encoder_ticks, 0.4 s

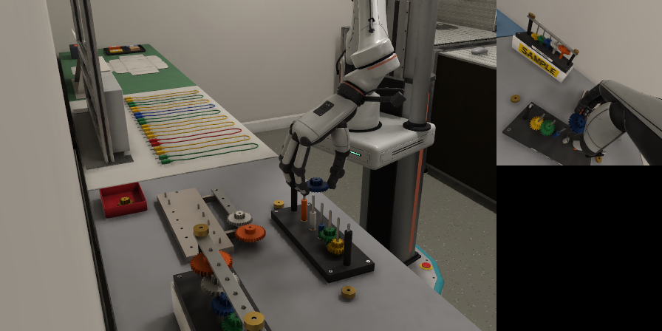R joints -43 25 91 -60 61 68, 622 363 956, 3 -1 -100, 95 -31 3, 48, tips 21 32 176, 30 101 178, 6 102 178, -18 97 173, -39 100 155. Torso joints 459. Base. Camera 1369 1073 1452, -56 -72 -40, -78 63 -3
1563,2328,3081,1361,2746,2823,48,21,32,176,30,101,178,6,102,178,-18,97,173,-39,100,155,459,0,0,2048

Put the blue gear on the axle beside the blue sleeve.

1549,2357,3082,1354,2727,2865,33,22,39,175,30,96,177,6,99,178,-18,97,173,-39,100,155,459,0,0,2048
